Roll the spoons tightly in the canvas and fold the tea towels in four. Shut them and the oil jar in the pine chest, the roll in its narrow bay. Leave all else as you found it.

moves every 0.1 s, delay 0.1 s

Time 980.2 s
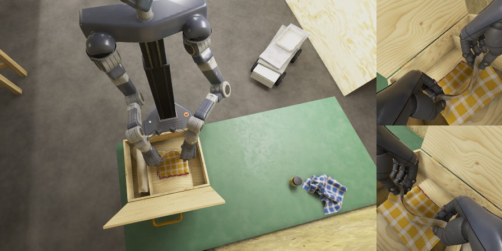C567 R463774313514597521542513410000t516543623i522557625m505558625r488552622l472554609e424754394 L494774319480597514508487599000t516457623i522442625m504444625r487449622l472447609e546742403

R502512484505501501500 L502511485506500501500
R502512485505501501500 L502512486505500501500
R502512487504500501500 L502512486504500501500
R501510490503500501500 L501510489503500501500
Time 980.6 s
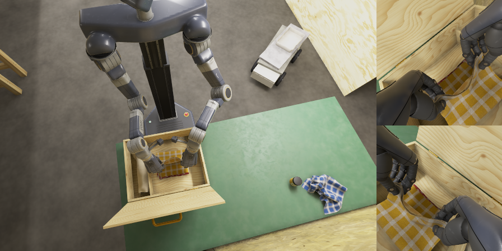C567 R464780305512595530542522412000t516543623i522557625m505558625r488552622l472554609e431750385 L495780311478595524509478597000t516457623i522442625m504444625r487449622l472447609e546737393

R501508493502500501500 L501508493
hold
hold
R499499501
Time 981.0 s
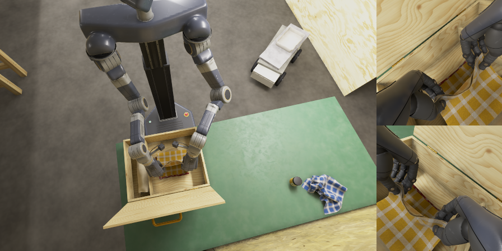C567 R464782303511594532542524412000t516543623i522557625m505558625r488552622l472554609e432749382 L496782309477594525509477597000t516457623i522442625m504444625r487449622l472447609e545736392

hold
hold
hold
R500501499 L500501499501500500500
R500503498 L501503498
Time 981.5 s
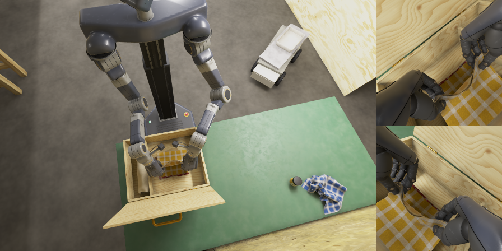C567 R464782303511594531542524412000t516543623i522557625m505558625r488552622l472554609e432749383 L496782309477594525509477597000t516457623i522442625m504444625r487449622l472447609e545736392

R499505496 L501505496
R499506494 L502507494
R500506493500501499500 L502507493500500499500
R500507494 L501507494
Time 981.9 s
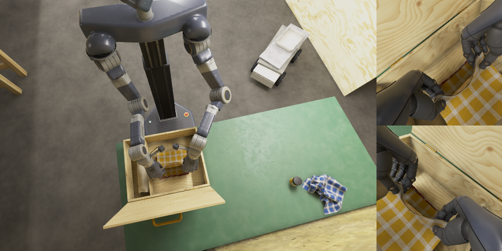C567 R464784301511594531542524412000t516543623i522557625m505558625r488552622l472554609e432748381 L497784307477594526509476597000t516457623i522442625m504444625r487449622l472447609e544736390

R499506496 L501506496
R499503497 L501504497
R499501499
hold
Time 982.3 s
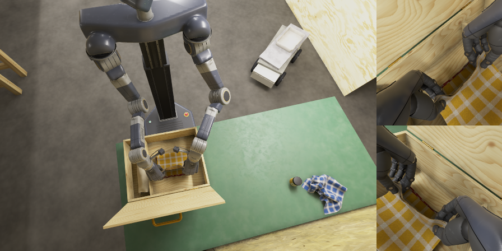C567 R464787299512594532541524412000t516543623i522557625m505557625r488552622l472554609e432747380 L497787304478594526509475597000t516457623i522442625m504444625r487449622l472447609e543735388

hold
R500501500496500499500t501514494 L500501501497500499500t501486494i498511496
R501502500493499499500 L500502501493500499500
R501502501492499499500t501516493 L499502502491500499500t501484493i499512496
